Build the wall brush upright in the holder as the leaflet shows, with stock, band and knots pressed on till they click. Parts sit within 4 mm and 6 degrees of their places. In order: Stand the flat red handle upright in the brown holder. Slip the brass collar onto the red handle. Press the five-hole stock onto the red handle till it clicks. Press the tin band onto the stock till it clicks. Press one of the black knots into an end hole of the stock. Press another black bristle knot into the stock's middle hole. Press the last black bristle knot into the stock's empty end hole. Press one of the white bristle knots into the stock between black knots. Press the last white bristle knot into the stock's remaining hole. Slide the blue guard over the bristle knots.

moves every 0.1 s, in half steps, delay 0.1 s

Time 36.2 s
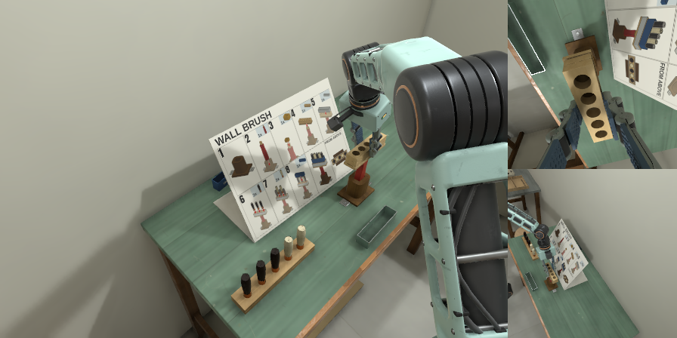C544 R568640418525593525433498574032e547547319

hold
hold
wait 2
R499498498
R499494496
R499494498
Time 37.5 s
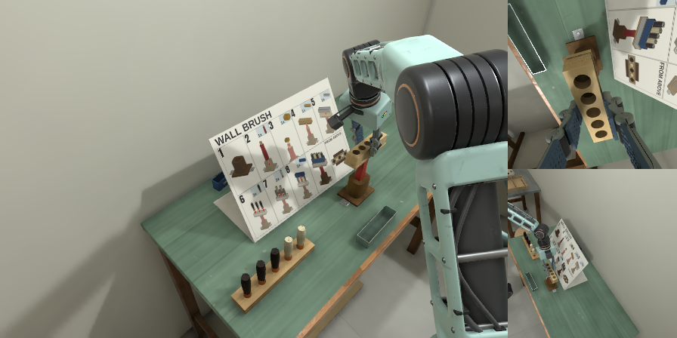C544 R568639418525594525433498574032e547546319

hold
hold
hold
hold
hold
R500490500
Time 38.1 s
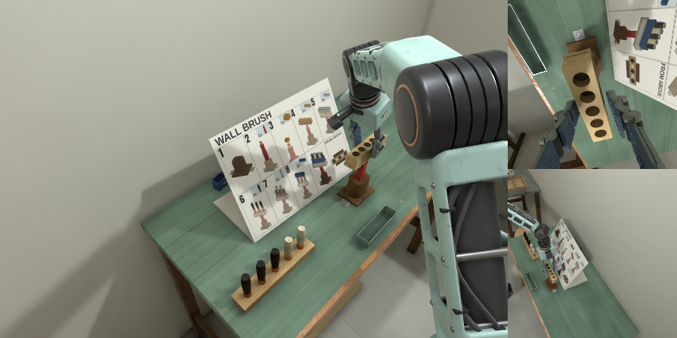C544 R568639418525594524433499574045e547546319

R499476498
R503456495
R505444490
R515446473501500498500
R525462451501500498512
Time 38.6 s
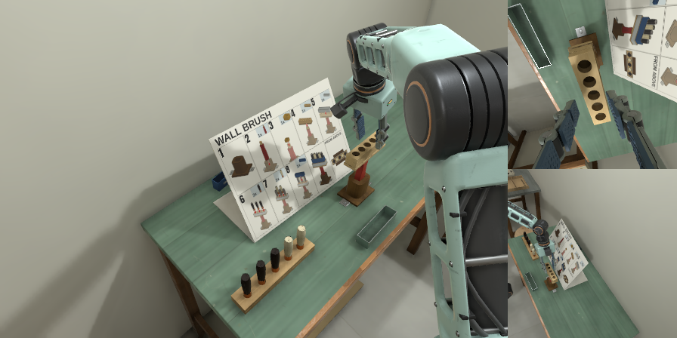C544 R569629416525594524433499574045e548544316

R532494429501500498500
R535528417499500496500
R525560420
R513582430
R502596443499500502500
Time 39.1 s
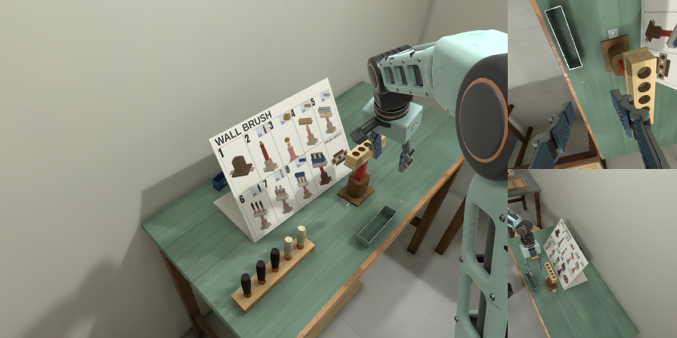C544 R576636397527593525432500574057e552536301

R494602452
R488596460499498502500
R486584466499498502500
R491560477499500502500
R494538485499500502500
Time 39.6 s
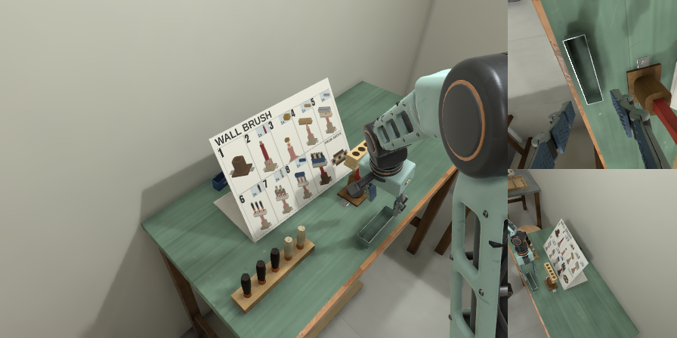C544 R575660386525594525432499573057e550537303

R496518493
hold
hold
hold
R500508500
R501522502
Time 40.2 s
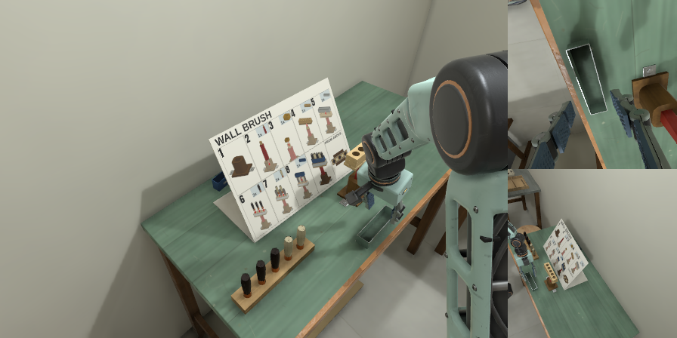C544 R574664385524594524432499573057e549538305

R501540502
R501552502
R500552500
R500546500
R500530500
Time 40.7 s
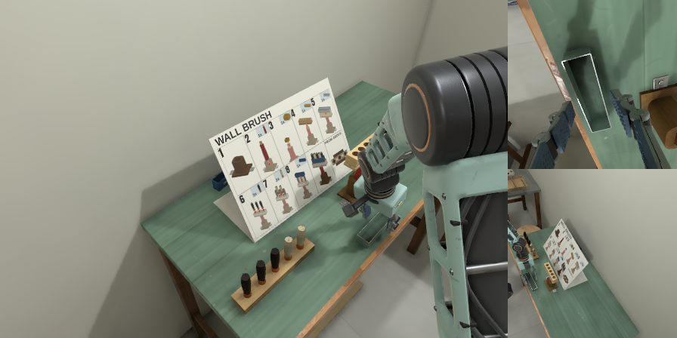C544 R574675385524594524432499573057e546543313

R500516500
R499506498
hold
hold
R500500500500500500468
hold
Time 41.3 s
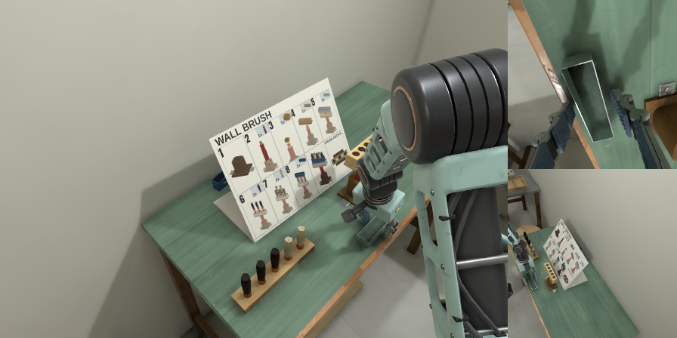C544 R574679385524594524432499573057e545545316

hold
hold
hold
hold
hold
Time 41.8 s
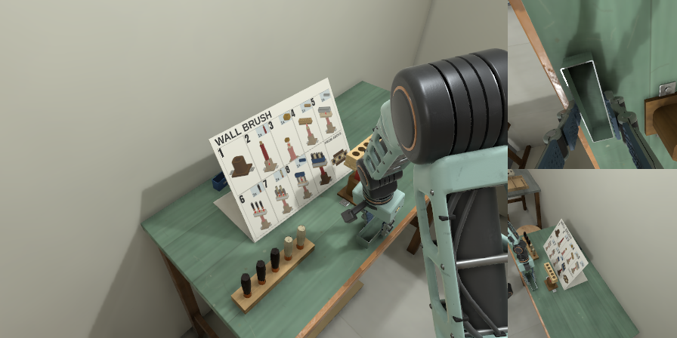C544 R574679385524594524432499573036e545545316

hold
R501490502
R501476504
R503452512
R506430521
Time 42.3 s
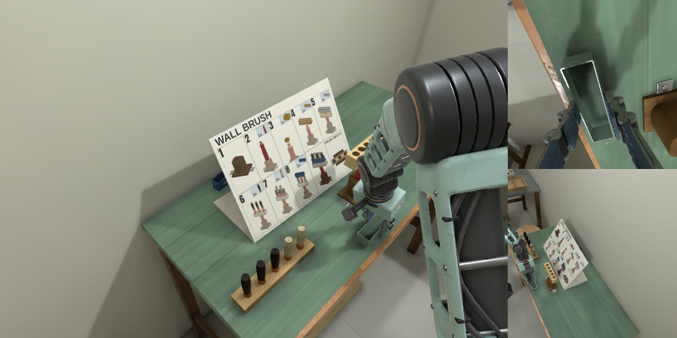C544 R574676385524594524432499573036e546544314

R508410535
R509398547
R508390556502502499500
R503390560
R493400564500502500500
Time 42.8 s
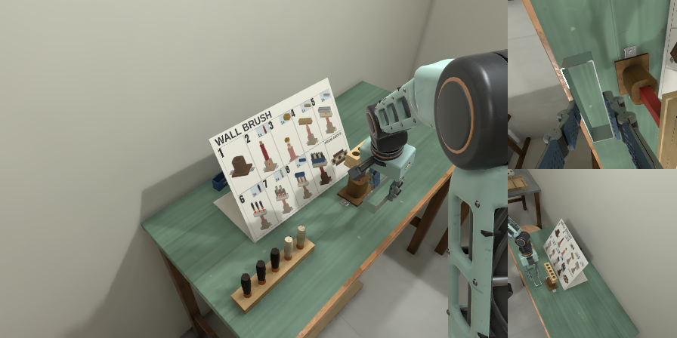C544 R576652395524594524432498573036e551538306

R483414571
R472436575
R468456570500502500500e492526546
R472476554
R481490535
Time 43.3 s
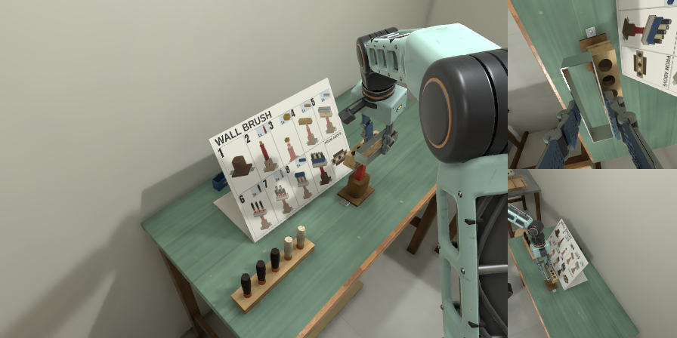C544 R571630413524594523433499574036e550542313

R488498516
hold
hold
hold
hold
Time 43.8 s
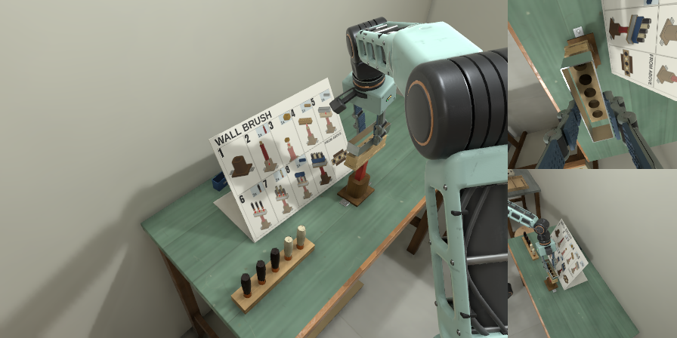C544 R568629418524594524433498574036e549545317

R500504500
R500508500500498500500
R500510500
R499510498
R499512498
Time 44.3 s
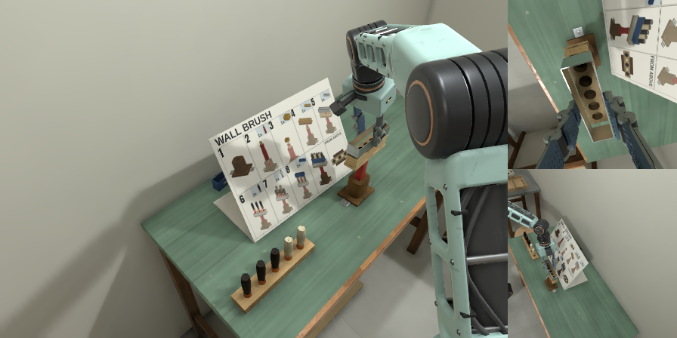C544 R568631418524594524433498574036e549545317

R500512500
R500510500
R500510500
R500510500
R500510500
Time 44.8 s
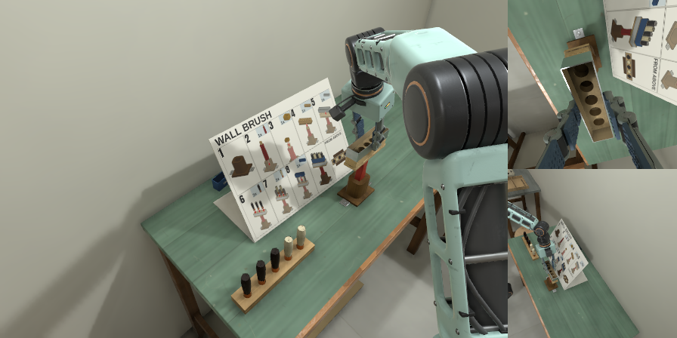C544 R568634418524594524433498574036e549545318

R500510500
R500510500
R500510500
R500510500
R500510500
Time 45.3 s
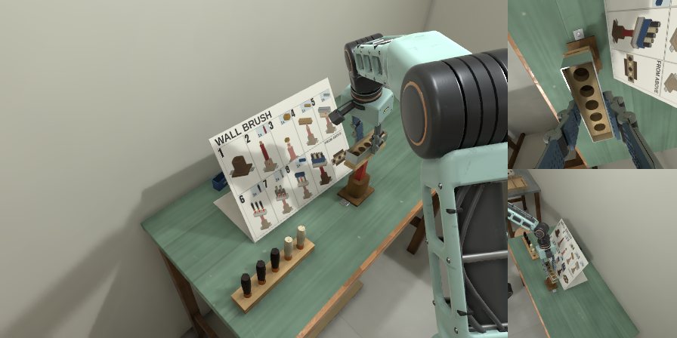C544 R568637418524594524433498574036e548546318

R500510500
R500510500
R500510500
R500512500
R498514501
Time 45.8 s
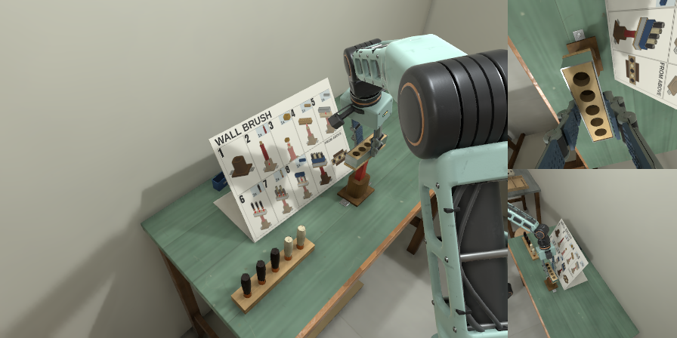C544 R568639418524594524433499574036e548546319

R500518500
R500524500
R500528500
R498532501
R499504504500500500500
R500502500
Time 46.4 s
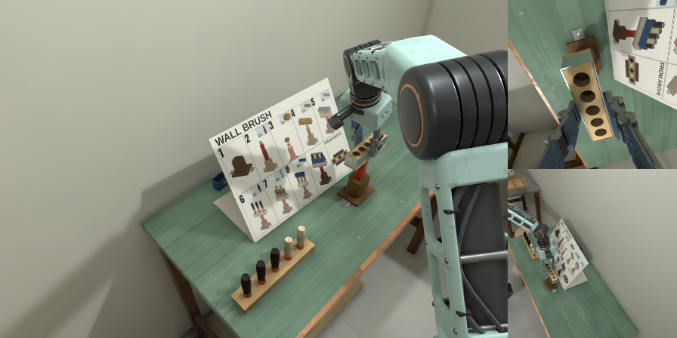C544 R568639418525594525433498574036e548546319

hold
R500504500501500502500
R501504502
hold
hold
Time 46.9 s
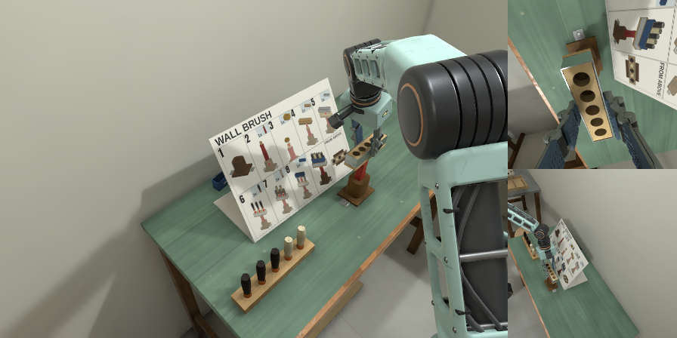C544 R568639418524594524433499574036e548546319

R500502500
R499496498
R499494498
R500496500
hold
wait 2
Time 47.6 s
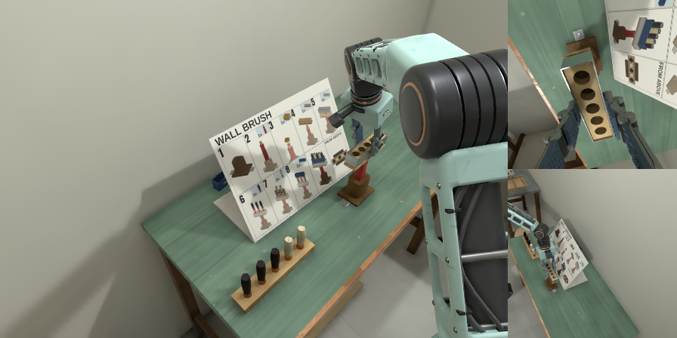C544 R568638418524594524433498574036e548546319

R500494500
R500486500
R500478500
R500476500
R500474500
R500474500
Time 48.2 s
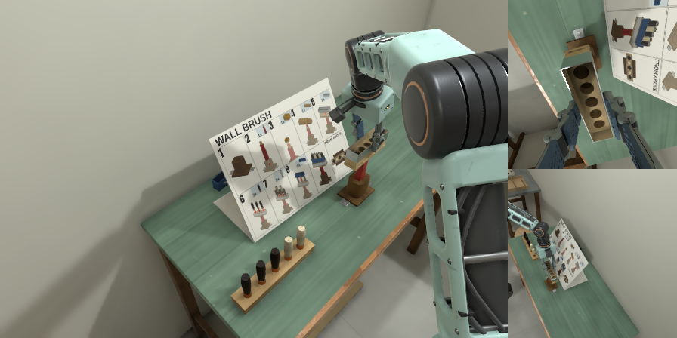C544 R568634418524594524432498574036e549545318

R500478500
R500484500
hold
hold
hold
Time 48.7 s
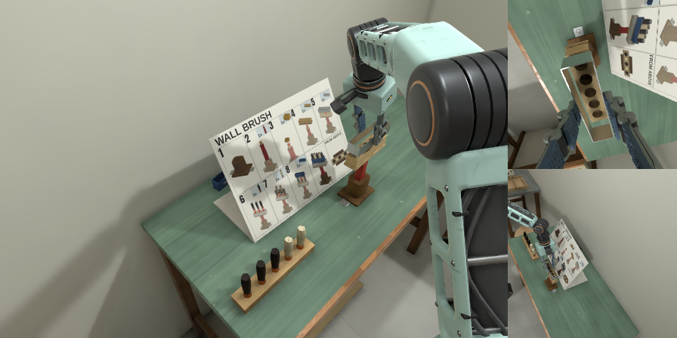C544 R568629418524594524432498574036e549544316

R500502500
R500506500
R500510500
R500512500
R500512500
R500512500
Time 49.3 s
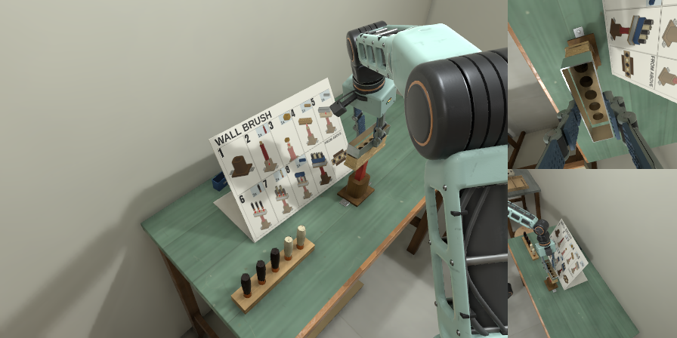C544 R568631418524594524433498574036e549545317

R500510500
R500510500
R500510500
R500510500
R500510500
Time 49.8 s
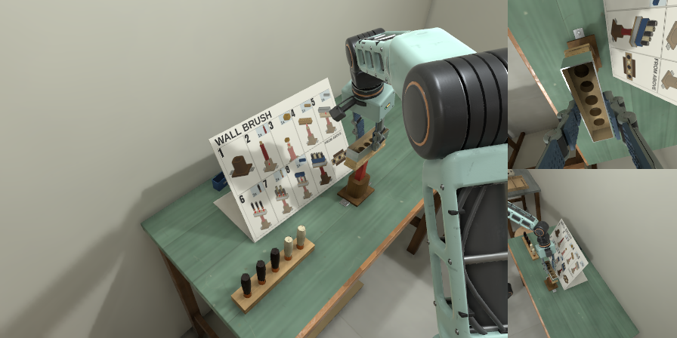C544 R568634418524594524433498574036e549545318

R500512500
R500512500
R498510501
R498510501
R500512500
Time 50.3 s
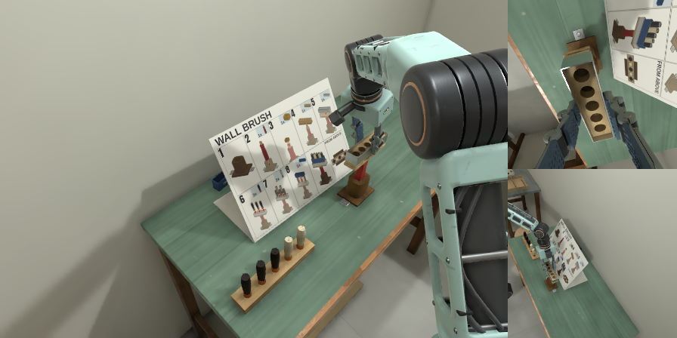C544 R568637418524594524433498574036e548546318

R500512500
R500510500
R500512500
R500516500
R500520500
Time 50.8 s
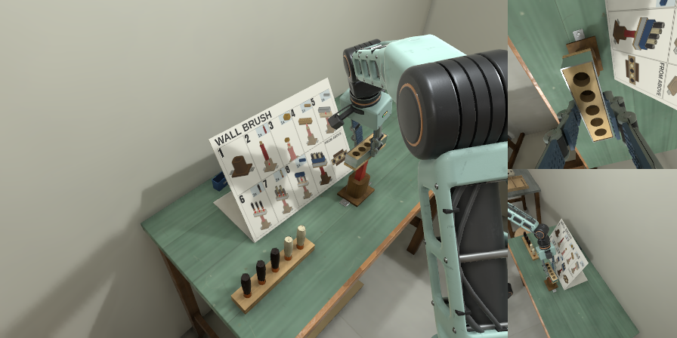C544 R568639418524594524433498574036e548546319

R498526501
R498530501
R500534500
R500538500
R498542501
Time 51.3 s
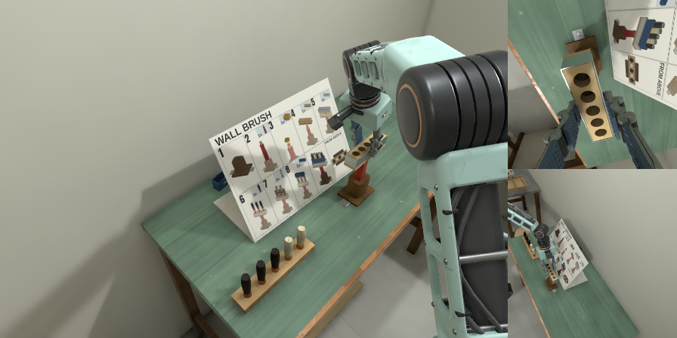C544 R568639418525594525432498574036e548546319

R499504504500500500500
R500504500498500501500
hold
hold
hold
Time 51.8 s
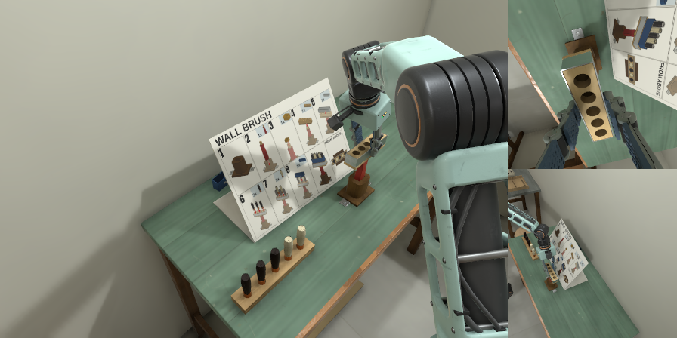C544 R568639418525593525432498574036e547546319

hold
R499504496499500502500
hold
hold
R498504499
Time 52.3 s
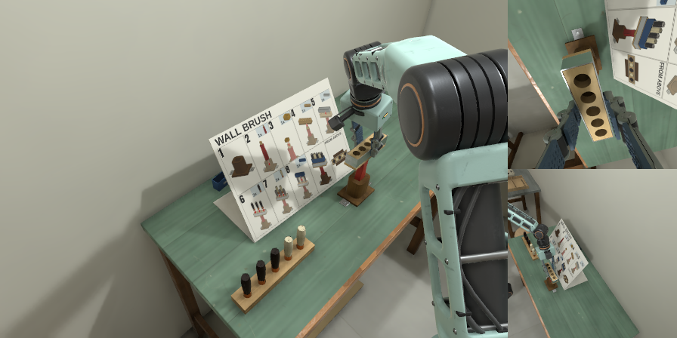C544 R568639418525593526432497574036e548546318

hold
hold
R498500499
R499496498
R499494498
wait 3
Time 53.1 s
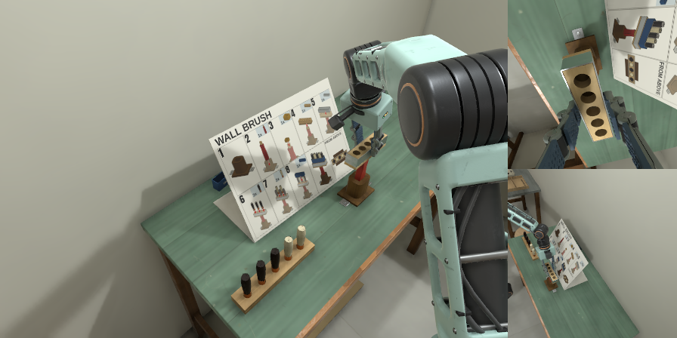C544 R568639418525593526432498574036e548546318

hold
R498500499498500501514
hold
R500500500
hold
hold
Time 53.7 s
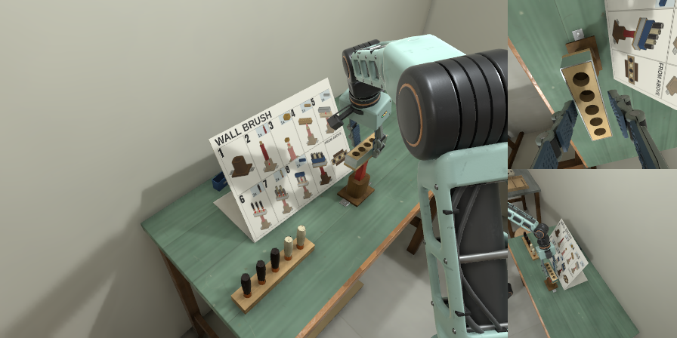C544 R568638418525594525432498574050e548546318

hold
R500490500
R500478500
R495462495501500502500
R487450491501500502486
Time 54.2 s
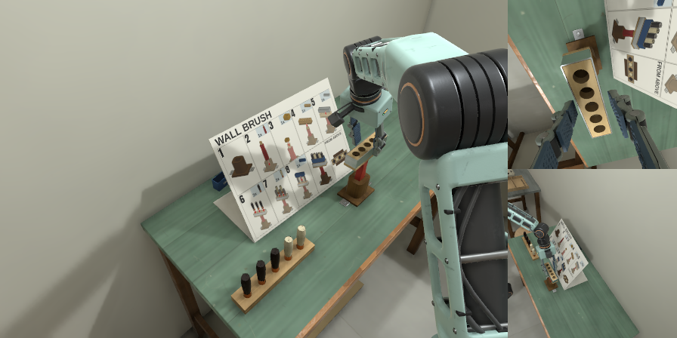C544 R568636418524594525432498574050e548545318

R466448476501498504500
R445460462504496505500
R422480447504494505500
R409502437504492507500
R405522431502490506500
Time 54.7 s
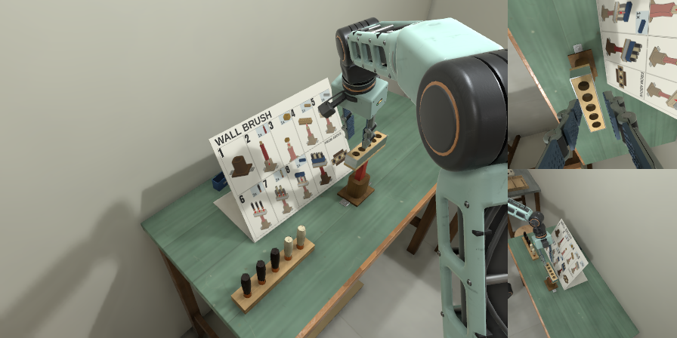C544 R557626410520594528430494572036e548539307

R408536426501488504500
R413546423501488502500
R420550417498488501500
R426546415497488497500
R430542416496490495500
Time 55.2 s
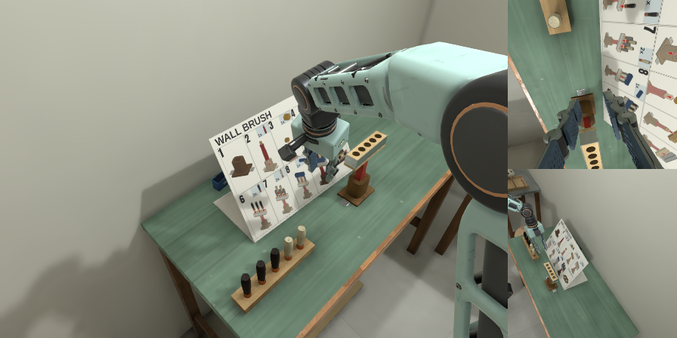C544 R533636390514594531424491564036e547534293

R438534420497492497500
R440528421495492497500
R443522423495494497500
R446520426495494497500
R450518435497494497500
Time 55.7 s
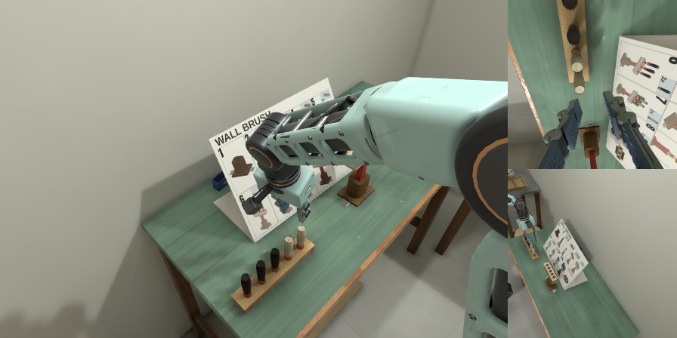C544 R515645368516594530418495558036e545533286

R456516442497496497500
R467512457498498499500
R480508474498498499500
R492504488
R497502497
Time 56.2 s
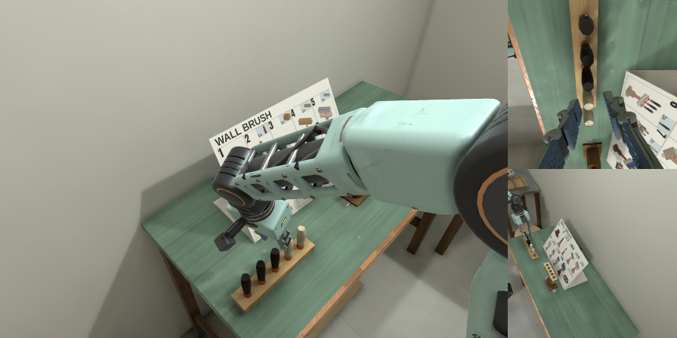C544 R505649355517594529416498555036e543533283

hold
hold
hold
R500510500
R502524499
R502542501502498499500
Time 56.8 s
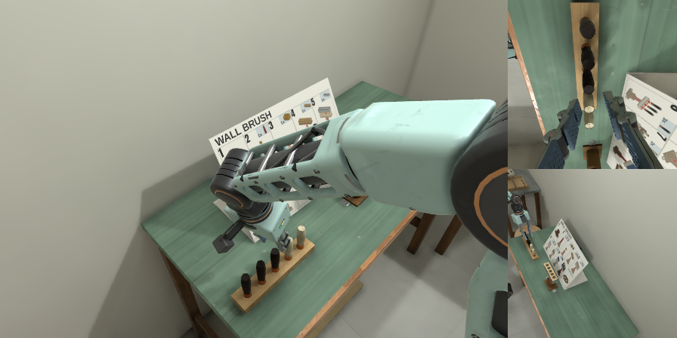C544 R505650354517594528416499555036e542533284

R502554501
R502556499
R500546500
R500530500
R500518500
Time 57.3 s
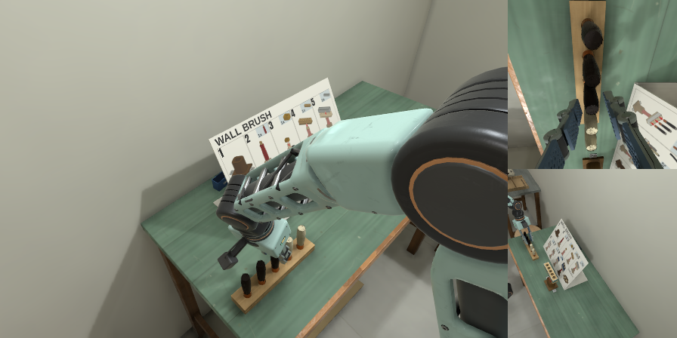C544 R505662355517594529416499554036e535536288

hold
hold
R500498500501500502474
R500500500
hold
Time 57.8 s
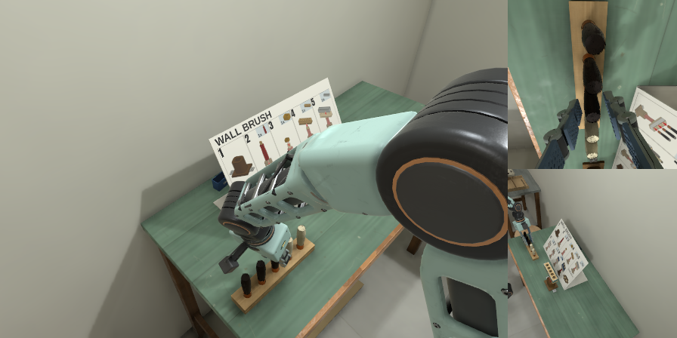C544 R505664355517594529416498554036e534536289

hold
hold
hold
hold
hold
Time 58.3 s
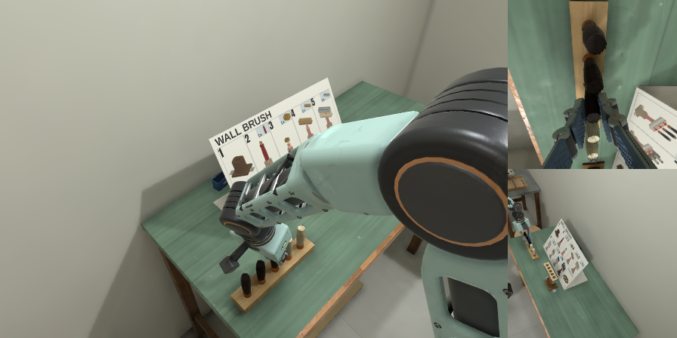C544 R505665355516594529416498554020e534536289

R500488500
R501476502
R501460512
R501450527
R502442549500498500500
